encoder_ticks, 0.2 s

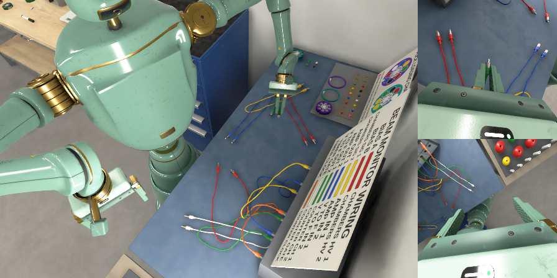R joints 120 48 -100 109 -109 115 -159, 418 -223 406, 0 0 -100, 0 -100 0, 110. L joints 49 97 -113 100 5 30 -154, 234 464 69, 45 -48 -75, -73 -69 0, 10. Torso joints 429. Base. Camera 749 -115 993, -52 23 -82, 55 83 -11
3410,2598,907,3284,813,3353,242,110,2609,3153,767,3191,2104,2391,300,10,429,0,0,2048

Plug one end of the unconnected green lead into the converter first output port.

3410,2599,907,3285,813,3353,243,110,2651,3167,781,3308,2207,2229,352,0,429,0,0,2048
